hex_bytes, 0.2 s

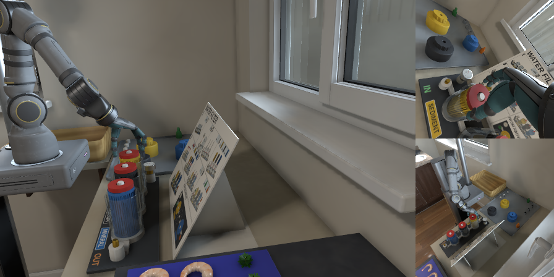R -253 293 877, 0 100 0, 78 0 62, 70, tips 13 -2 105, 18 80 106, 3 81 105. Base. Camera 449, -2 29 96, 100 5 0

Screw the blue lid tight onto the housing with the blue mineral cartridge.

9068BE74C7FC7EA800217800800800800800800800800800800800800
